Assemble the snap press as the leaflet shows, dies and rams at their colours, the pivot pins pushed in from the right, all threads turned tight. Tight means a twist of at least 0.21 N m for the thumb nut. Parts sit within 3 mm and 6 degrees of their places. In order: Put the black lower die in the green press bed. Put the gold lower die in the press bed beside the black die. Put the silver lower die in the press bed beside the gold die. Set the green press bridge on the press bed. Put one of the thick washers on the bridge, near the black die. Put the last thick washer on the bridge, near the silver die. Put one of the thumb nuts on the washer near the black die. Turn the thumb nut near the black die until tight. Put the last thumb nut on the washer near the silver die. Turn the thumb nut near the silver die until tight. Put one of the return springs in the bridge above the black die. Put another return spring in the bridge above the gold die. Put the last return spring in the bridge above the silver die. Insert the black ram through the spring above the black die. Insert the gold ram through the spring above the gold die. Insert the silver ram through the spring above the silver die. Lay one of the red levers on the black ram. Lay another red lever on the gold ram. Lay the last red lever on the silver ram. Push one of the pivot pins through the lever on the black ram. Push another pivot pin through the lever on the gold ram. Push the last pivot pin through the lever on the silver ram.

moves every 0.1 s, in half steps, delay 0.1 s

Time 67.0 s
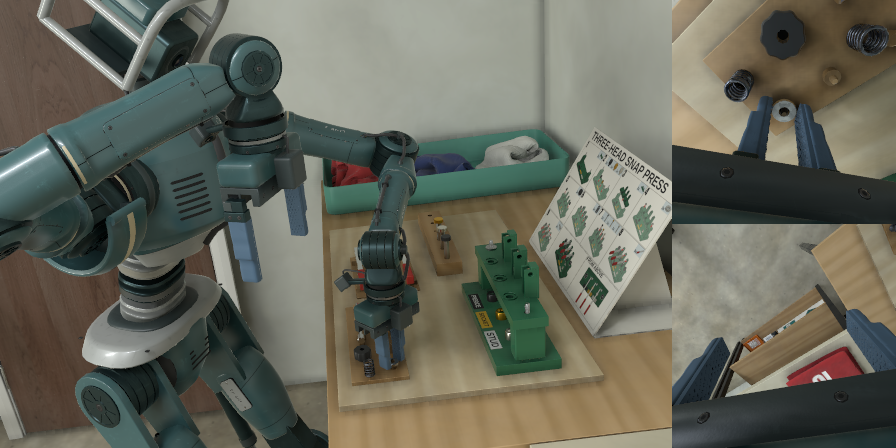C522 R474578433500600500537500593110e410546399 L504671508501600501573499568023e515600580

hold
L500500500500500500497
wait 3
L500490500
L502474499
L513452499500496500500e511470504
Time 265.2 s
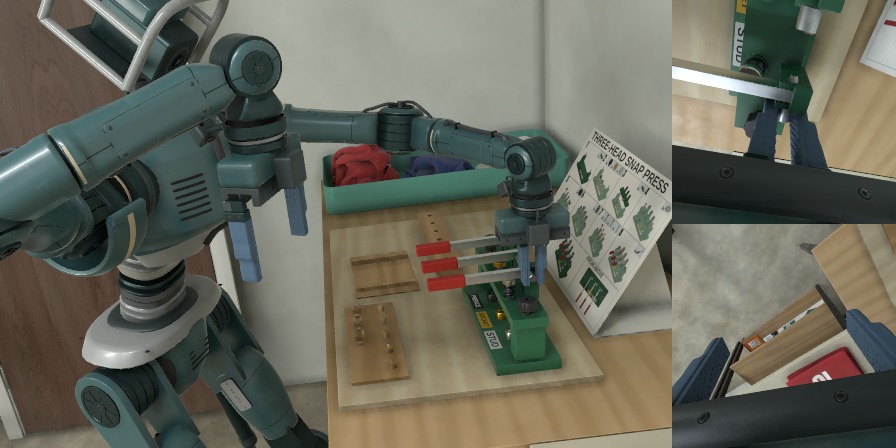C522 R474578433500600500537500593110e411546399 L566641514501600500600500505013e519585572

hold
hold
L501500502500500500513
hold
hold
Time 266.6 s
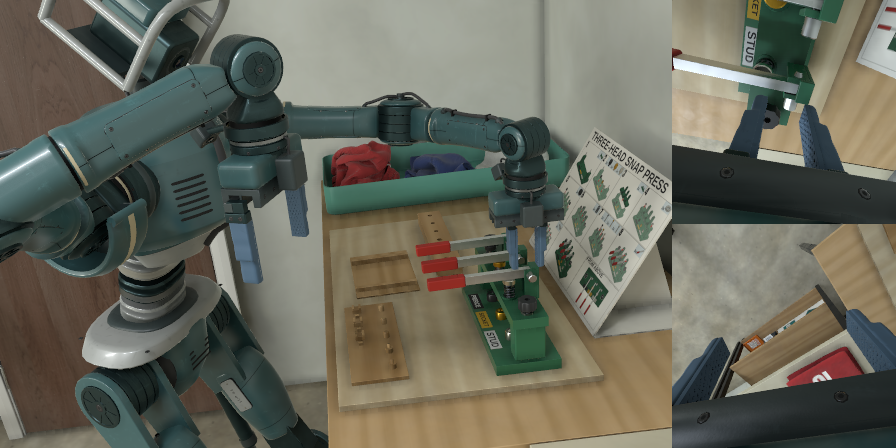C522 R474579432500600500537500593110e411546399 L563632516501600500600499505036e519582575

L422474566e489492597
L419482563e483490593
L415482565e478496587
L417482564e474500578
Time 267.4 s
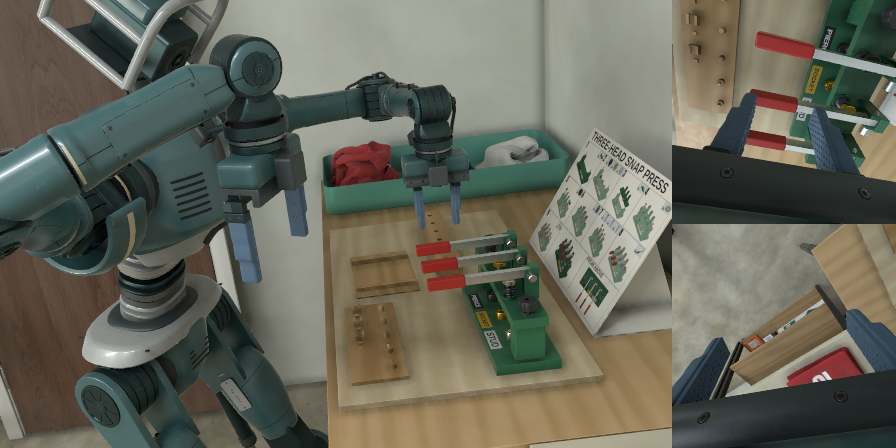C522 R474579433500600500537500593110e410545399 L527621545501600500600499505050e509578616

L415484565503500501500
L419484563
L425484558
L433486550
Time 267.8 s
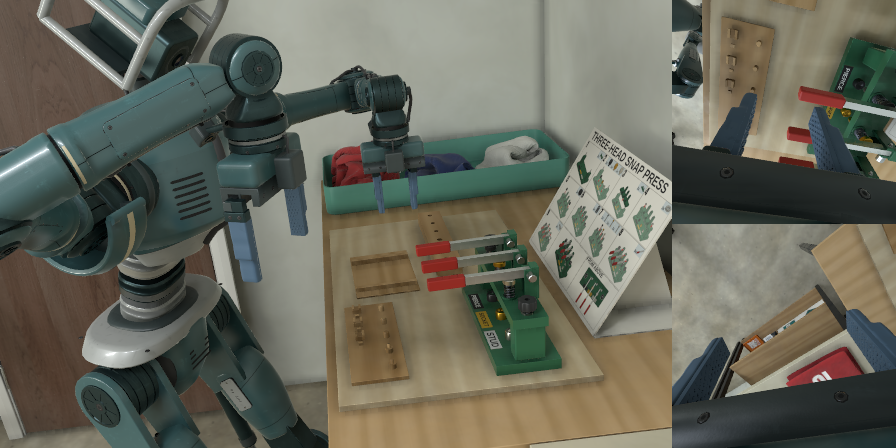C522 R474578433500600500537500593110e410545399 L512618556501600501600499505050e501577627

L450490536
L471494522
L487498510
hold
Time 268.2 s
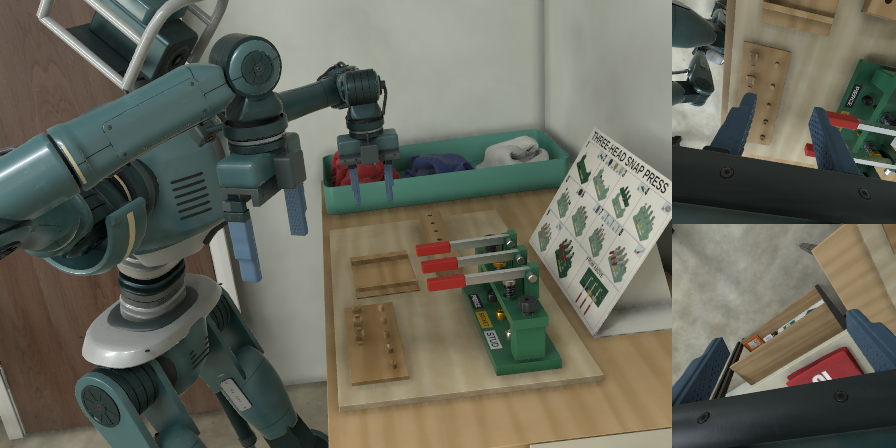C522 R474578433500600500537500593110e410545399 L503616563501600501600499505050e492575636

hold
hold
hold
hold
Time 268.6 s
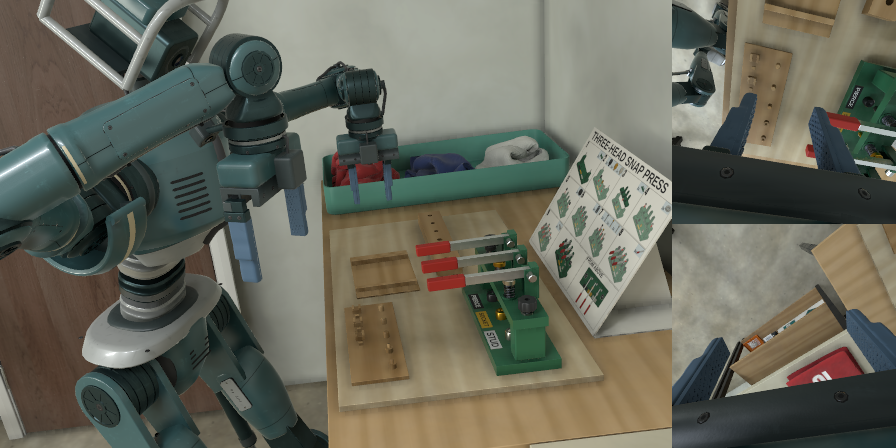C522 R474578433500600500537500593110e410545399 L503616563500600501600499505050e492575636

hold
hold
hold
hold
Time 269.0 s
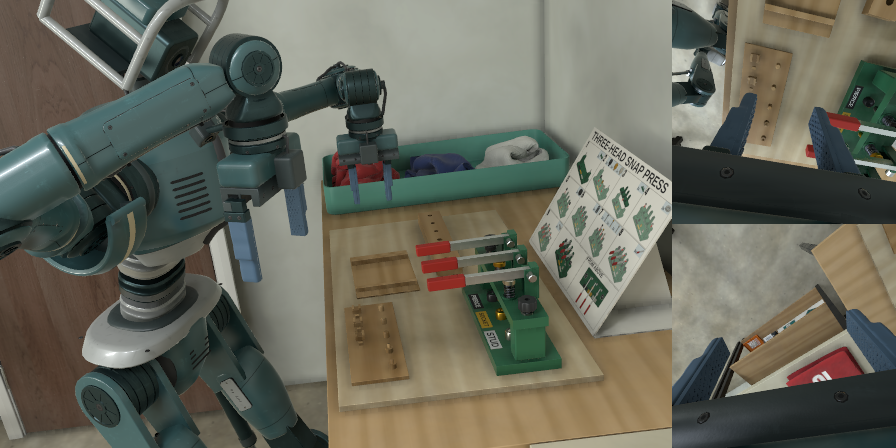C522 R474578433500600500537500593110e410545399 L503616563500600501600500505050e492575636

done
